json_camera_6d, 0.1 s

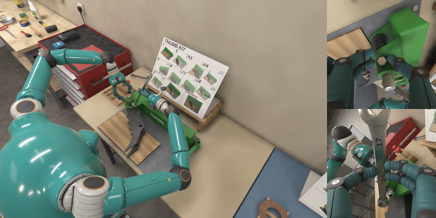R -116 -102 1005, -68 -50 54, 54 16 82, 11, tips 0 -15 130, 12 13 131, -12 13 131. L -225 -76 1083, 30 81 50, 89 -43 16, 23, tips 0 20 146, 12 -19 147, -12 -20 146. Base. Camera 900, 0 -66 -75
{"right": {"position": [-0.116, -0.102, 1.005], "rotation": [0.497, -0.853, -0.161, 0.543, 0.160, 0.824], "gripper": 0.011, "thumb": [0.000, -0.015, 0.130], "index": [0.012, 0.013, 0.131], "middle": [-0.012, 0.013, 0.131]}, "left": {"position": [-0.225, -0.076, 1.083], "rotation": [-0.344, -0.394, 0.852, 0.889, -0.430, 0.160], "gripper": 0.023, "thumb": [0.000, 0.020, 0.146], "index": [0.012, -0.019, 0.147], "middle": [-0.012, -0.020, 0.146]}, "base": [0.000, 0.000, 0.000]}

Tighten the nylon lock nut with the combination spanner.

{"right": {"position": [-0.119, -0.102, 1.007], "rotation": [0.492, -0.855, -0.161, 0.545, 0.159, 0.823], "gripper": 0.000, "thumb": [0.000, -0.006, 0.124], "index": [0.012, 0.006, 0.126], "middle": [-0.012, 0.005, 0.127]}, "left": {"position": [-0.225, -0.076, 1.083], "rotation": [-0.344, -0.394, 0.852, 0.889, -0.430, 0.160], "gripper": 0.023, "thumb": [0.000, 0.021, 0.146], "index": [0.012, -0.019, 0.147], "middle": [-0.012, -0.020, 0.146]}, "base": [0.000, 0.000, 0.000]}
